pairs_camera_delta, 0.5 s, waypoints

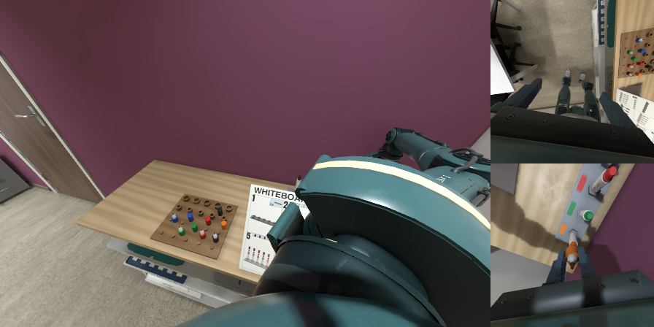R 527 80 681, -1 81 59, -36 -55 75, 24. L -372 137 132, 0 81 59, 61 -46 64, 110. Base. Head -52 36. Camera 631, 0 -81 -59

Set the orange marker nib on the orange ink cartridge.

R: position x=-1 y=+3 z=+6 rotation rx=+0.0 ry=-0.3 rz=-0.5 grip=-5 | L: position x=+0 y=+0 z=+0 | base forward=+0 left=+0 turn_left=+0.0
